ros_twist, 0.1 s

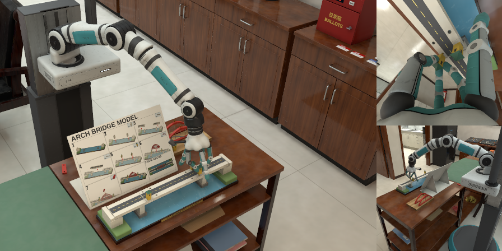R 807 204 129, 32 -3 -95, 5 100 -1, 12, tips 0 -15 147, 95 -31 143, 8 11 147, -8 11 146, -90 -29 145. Base. Camera 1838 -692 1310, -64 51 -58, 59 80 5

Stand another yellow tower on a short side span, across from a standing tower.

twist: {linear: {x: 0.003, y: 0.003, z: -0.033}, angular: {x: -0.01, y: 0.01, z: -0.09}}
gripper: {position: 0.001}
thumb: {thumb_x: 0.000, thumb_y: 0.000, thumb_z: 0.000}
index: {index_x: 0.000, index_y: 0.000, index_z: 0.000}
middle: {middle_x: 0.000, middle_y: 0.000, middle_z: 0.000}
ring: {ring_x: 0.000, ring_y: 0.000, ring_z: 0.000}
little: {little_x: 0.000, little_y: 0.000, little_z: 0.000}
cmd_vel: {linear: {x: 0.000, y: 0.000}, angular: {z: 0.00}}
